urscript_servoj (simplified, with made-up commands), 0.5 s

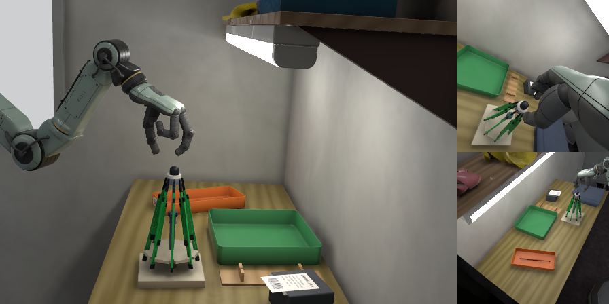R joints -47 49 97 4 -104 -5, 524 533 335, 6 6 -100, 58 81 9, 43, tips 19 25 149, 31 87 150, 8 87 150, -13 49 78. Torso joints 574. Base. Camera 1746 112 634, -88 42 -23, 42 91 6
servoj([-0.8276, 0.8539, 1.6993, 0.0721, -1.8199, -0.0814])
rq_move(159)
set_thumb([0.019, 0.025, 0.149])
set_index([0.031, 0.087, 0.150])
set_middle([0.008, 0.087, 0.150])
set_ring([-0.013, 0.049, 0.078])
set_torso([0.574])
set_base([0.000, 0.000, 0.0000])

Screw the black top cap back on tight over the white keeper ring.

servoj([-0.8431, 0.6249, 2.1461, 0.0377, -1.7295, -0.0755])
rq_move(121)
set_thumb([0.019, 0.016, 0.149])
set_index([0.031, 0.095, 0.150])
set_middle([0.008, 0.096, 0.150])
set_ring([-0.013, 0.049, 0.079])
set_base([0.000, 0.000, 0.0004])
